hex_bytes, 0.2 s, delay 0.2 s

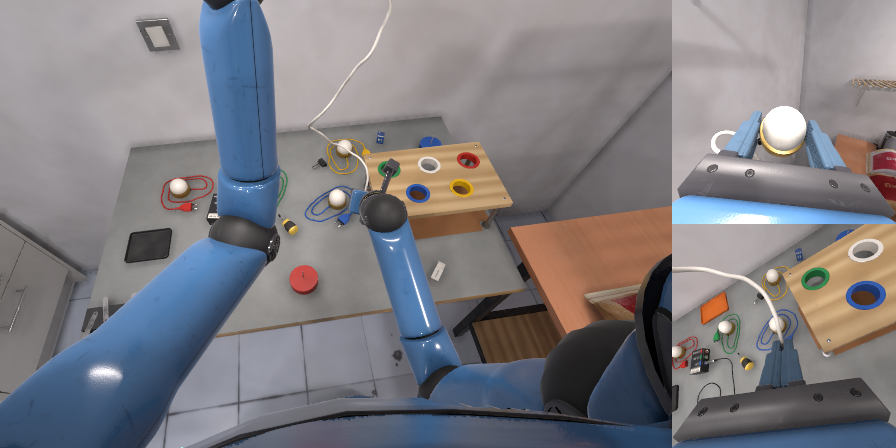R 70 643 501, -8 70 71, 98 20 -8, 3. L 72 116 512, 77 -5 64, 63 16 -76, 61. Base. Head -11 56. Camera 1731, 0 83 55, 100 0 0

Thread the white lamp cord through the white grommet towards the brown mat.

87A7DB8077E3863724FF1ACD7128337D87EA7D3745800800800800800
